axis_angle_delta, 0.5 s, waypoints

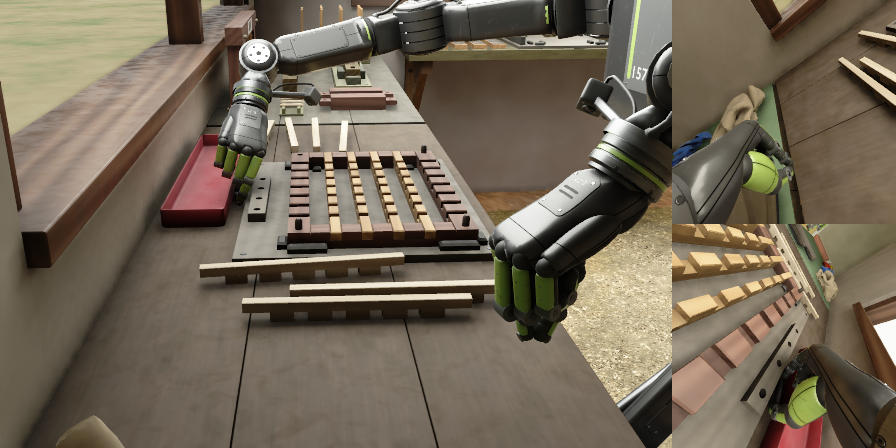R 631 -300 3, 29 -2 -96, 6 100 0, 24, tips 15 20 125, 15 74 125, 6 44 75, -10 40 66, -21 39 60. L 444 357 85, -1 -1 -100, -100 -1 1, 0, tips 14 -38 123, 19 -49 125, 6 -44 68, -10 -41 60, -21 -40 55. Base. Camera 706 836 378, -19 -91 -36, -98 20 -1

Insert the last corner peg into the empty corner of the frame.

right position: 0.0 0.0 -0.1; gripper: 0.3; thumb: 0.0 0.7 0.0; index: 0.0 -0.7 0.0; middle: 0.0 0.0 0.0; ring: 0.0 0.0 0.0; little: 0.0 0.0 -0.1
left position: 0.0 0.0 0.0; thumb: 0.0 -0.3 -0.1; index: 0.0 -0.2 0.0; middle: 0.0 0.0 0.0; ring: 0.0 0.0 0.0; little: 0.0 0.0 0.0
base: 0.0 0.0 0.0
